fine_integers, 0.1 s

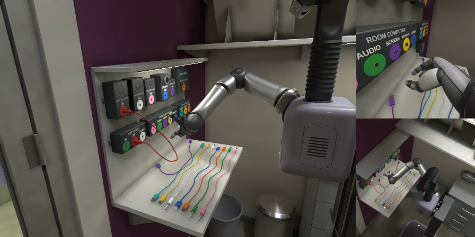R 574 -149 164, 73 0 -68, 1 -100 1, 9, tips 13 24 104, 13 54 105, 5 37 62, -8 34 55. Base. Camera 143 675 534, 42 -86 -30, -90 -43 -4
57364,-14850,16364,28730,206,12454,872,1287,2414,10437,1309,5438,10514,528,3654,6198,-821,3417,5524,0,0,0

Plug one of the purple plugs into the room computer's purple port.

59935,-14025,10926,28754,51,11874,456,1328,2774,10338,1316,4951,10401,525,3656,6211,-822,3416,5431,22,11,5
